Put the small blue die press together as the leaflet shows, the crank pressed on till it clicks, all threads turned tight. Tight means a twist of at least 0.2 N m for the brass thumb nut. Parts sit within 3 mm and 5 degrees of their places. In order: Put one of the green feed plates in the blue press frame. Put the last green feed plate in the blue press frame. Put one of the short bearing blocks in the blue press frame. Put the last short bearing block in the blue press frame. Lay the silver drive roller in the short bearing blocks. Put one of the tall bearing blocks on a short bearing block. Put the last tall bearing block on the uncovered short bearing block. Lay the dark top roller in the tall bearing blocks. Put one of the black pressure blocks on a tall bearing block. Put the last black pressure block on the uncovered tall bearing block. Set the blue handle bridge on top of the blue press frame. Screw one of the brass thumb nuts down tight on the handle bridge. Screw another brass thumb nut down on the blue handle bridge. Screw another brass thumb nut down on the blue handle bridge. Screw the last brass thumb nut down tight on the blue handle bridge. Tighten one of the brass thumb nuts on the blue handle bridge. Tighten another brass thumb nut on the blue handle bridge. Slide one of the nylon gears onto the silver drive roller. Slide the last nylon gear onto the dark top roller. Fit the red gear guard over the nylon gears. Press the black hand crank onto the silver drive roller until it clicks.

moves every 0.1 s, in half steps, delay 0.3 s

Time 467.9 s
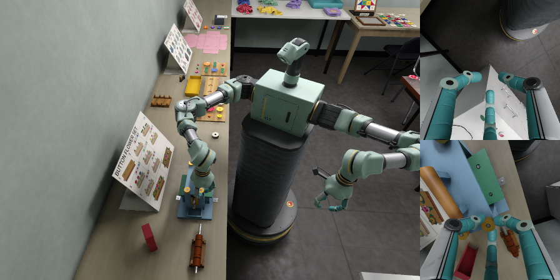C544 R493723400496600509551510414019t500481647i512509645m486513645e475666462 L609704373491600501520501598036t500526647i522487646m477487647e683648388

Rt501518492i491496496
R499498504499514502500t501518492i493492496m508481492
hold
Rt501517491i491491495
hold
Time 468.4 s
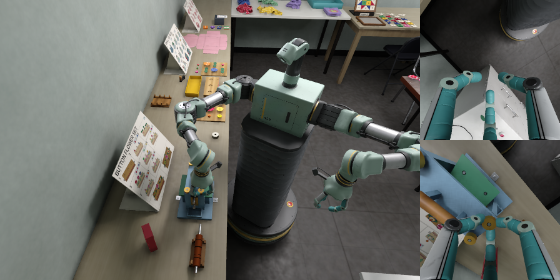C544 R492723399496600509516509402019t500481647i511513645m486510645e475668462 L609704373491600501521501598036t500526647i522487646m477487647e683648388

Rt501518491i492490495
Rt501514494i494493497m509490495
Rt500505498i498498499m502495498
Rt500499500i500501500m499500500
R499498504t500498500i501501500m498500500
Rt500497500i503501500m497501500
R499498504t500496500i504502500m496501500
Rt500494499i509501500m493502500
Rt500496499i508500501
Ri506499501
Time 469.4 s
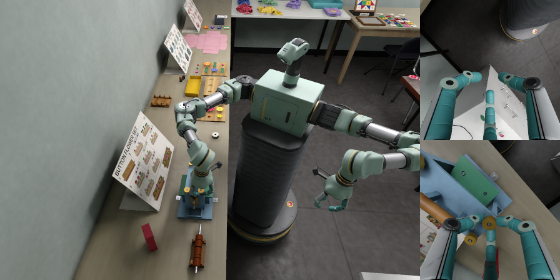C544 R492723399496600509515509402025t500478647i513514645m484512646e475668462 L609704373491600501521501598036t500526647i522487646m477487647e684648389

Ri503499501m499500501
hold
R500496503
Ri501499500
hold
hold
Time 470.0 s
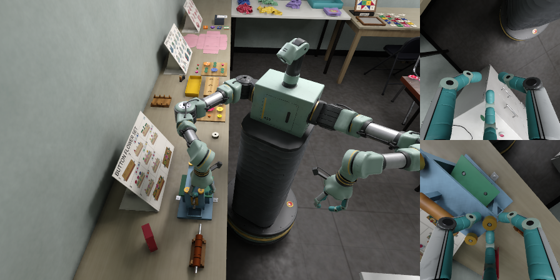C544 R492722399496600509515509402036t500474646i522513646m478513647e475668462 L609704373491600501521501598036t500526647i522487646m477487647e684648389

hold
R500494503
R500482503
R500468503
R500452503
R499440504
R499434504
R500432503
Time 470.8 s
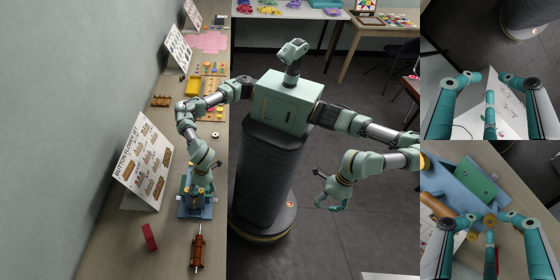C544 R492718399496600509515509402036t500473646i523513646m478513647e475665462 L609704373491600501521501598036t500526647i522487646m477487647e684648389

R502444504
R500460503
R499480504
hold
R499496504
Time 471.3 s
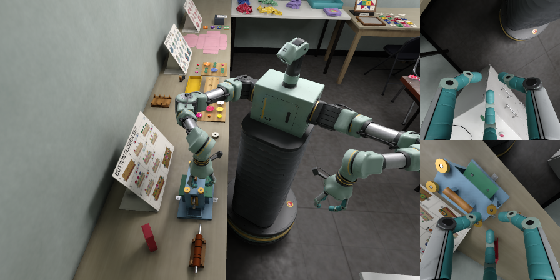C544 R492705399496600509515509402036t500473646i523513646m478513647e476656462 L609704373491600501521501598036t500526647i522487646m477487647e684648389

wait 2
B497498495
R500498503 B490493482
B480486464
B471481448
B466478440
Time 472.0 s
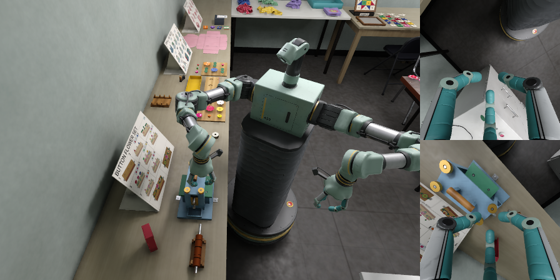C544 R491705401496600509514510401036t500473646i523513646m478513647e476655467 L608705374490600502522500598036t500526647i522487646m477487647e681648389

B466477439
B470479446
B478485460
Rt500501500 B489493479
B494495487
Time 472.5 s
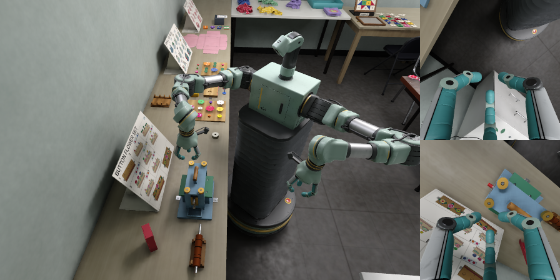C544 R474704444498600509494508401036t500473646i523513646m478513647e472655511 L584704395491600503540501592036t500526647i522487646m477487647e658648393

B491489479
B484480462
B477473447
B473469439
B473469439
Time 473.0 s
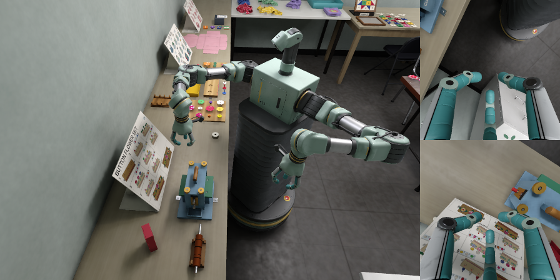C544 R469705460499599511485511402035t500474646i523513646m478513647e473655532 L573706401491599505549499587036t500526647i522487646m477487647e646648397

B477473448
B484481463
B492491481
B496494487
B494487477
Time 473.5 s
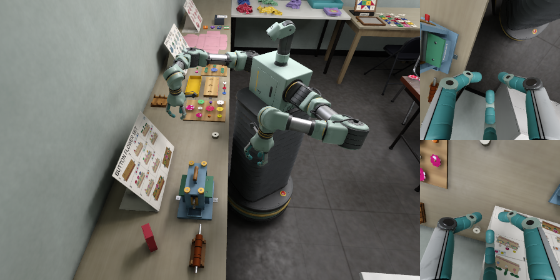C544 R459704509501600508467508406035t500474646i523513646m478513647e476655570 L551703431493600505564501577036t500526647i522487646m477487647e624648407

B489476460
B484468446
B481463439
B482464440
B485470450
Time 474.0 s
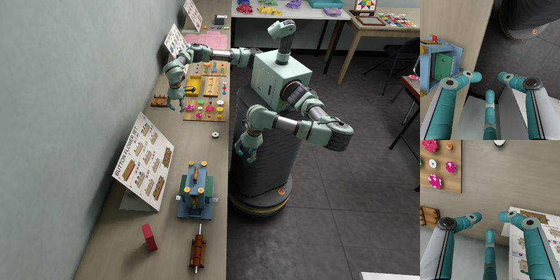C544 R456705531502599511456510411035t500474646i523513646m478513647e481655600 L538706443493599508572500569036t500526647i522487646m477487647e604647417

B490479465
B495490483
hold
hold
hold
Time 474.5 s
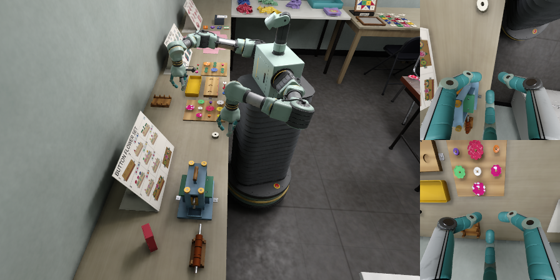C544 R457704577503600508441509420035t500474646i523513646m478513647e490655631 L522704476494600507584501555036t500526647i522487646m477487647e585648433

hold
hold
L501484514502500501500t500508500i507496500m494496500
R503498500 L494480519505502504500t500509500i508496500m492495500
L486504541510504506500t500508500i507496500m493496500
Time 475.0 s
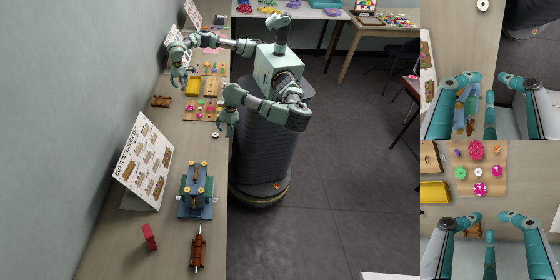C544 R457705576503600509441509420035t500474646i523513646m478513647e490655631 L521705474494600508584500555036t500526647i522487646m477487647e585648433

L478538565515504510500
L472568584519506511500
L470574590521506513500
L470578593524506512500
L470578593525506514500
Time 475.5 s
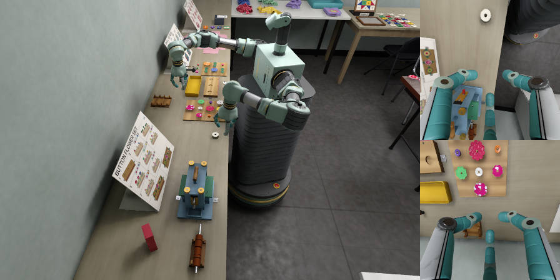C544 R457705576503600509441509420035t500474646i523513646m478513647e490655631 L518707483490599514585501553053t500535647i530483646m470483647e580650433

L471580591525506514500
L471580591524508515500e442548516
L471580591522506514500
L470578590522506514500
L475578581522506511500
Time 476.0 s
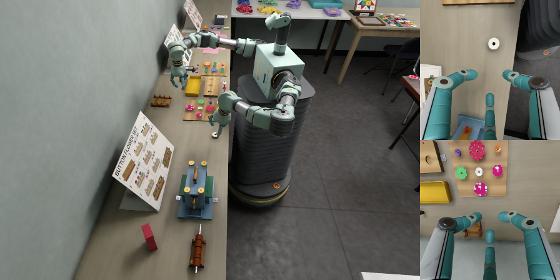C544 R457705576503600509441509420035t500474646i523513646m478513647e490655631 L511723501484594530587500549054t500535647i530483646m470483647e571658435

L479572567518506510500
L487560542
L494542522
L499522507502500501500
L502508501
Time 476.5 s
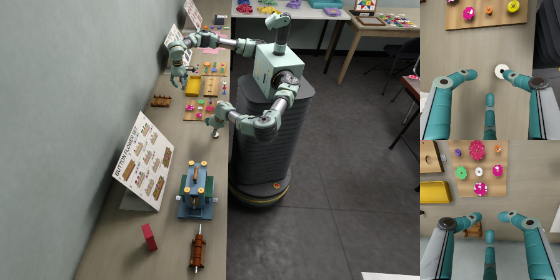C544 R457705576503600509441509420035t500474646i523513646m478513647e490655631 L504742521477586546590500545054t500535647i530483646m470483647e557672440

hold
hold
hold
hold
hold
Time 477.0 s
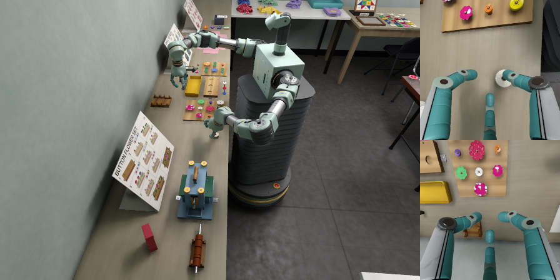C544 R457705576503600509441509420035t500474646i523513646m478513647e490655631 L504747522477585547590500544054t500535647i530483646m470483647e556674440

hold
L502498501
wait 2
Lt500518501i495503502m505503502
Lt500519501
Lt500519501i495503502m505503502
Lt500514499i495503501m506503501
Li494503501m507504500
Li493504500m508504500
Li492504499m508505498
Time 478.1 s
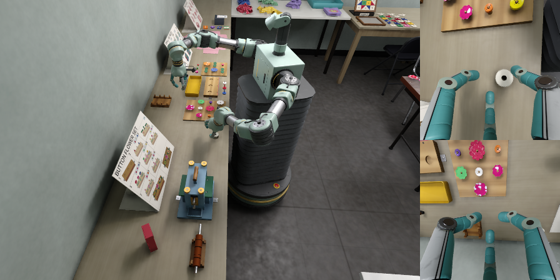C544 R457705576503600509441509420035t500474646i523513646m478513647e490655631 L504747522477585547590500544060t500554648i526485648m474485649e556674440

Li491505498m509505498
Li491505498m508505498
hold
hold
hold
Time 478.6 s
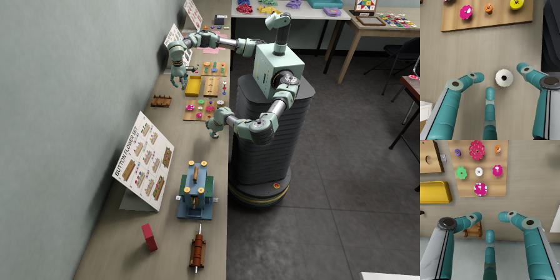C544 R457705576503600509441509420035t500474646i523513646m478513647e490655631 L504747522477585547590500544048t500561647i516491648m485491648e556674440

hold
L501518498
L502538494502500501500
L504552495
L503550497
